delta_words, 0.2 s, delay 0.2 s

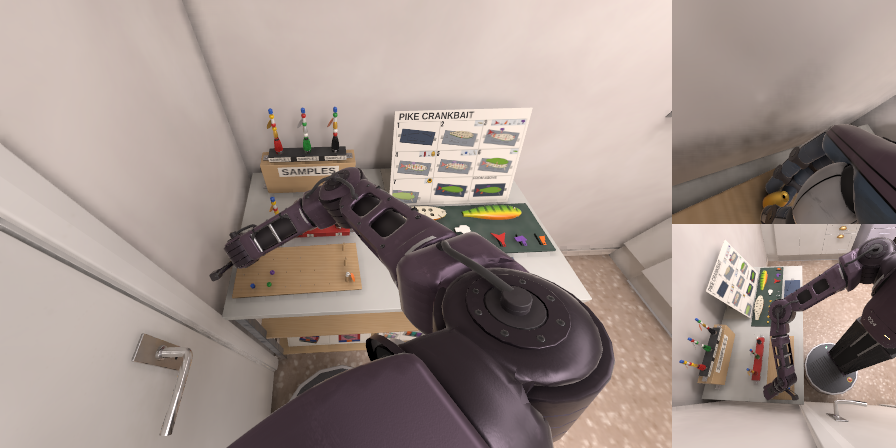R -264 644 342, 0 100 0, -56 0 83, 7, tips 13 29 104, 20 49 105, 6 49 105, -8 34 53, -18 33 48. Base. Head -34 54. Camera 669, 0 81 59, 100 0 0

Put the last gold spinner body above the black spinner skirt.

R right 3 up 38 away 1 close 7t500504499i500497500m500498499r499501498l500500498 B500500500
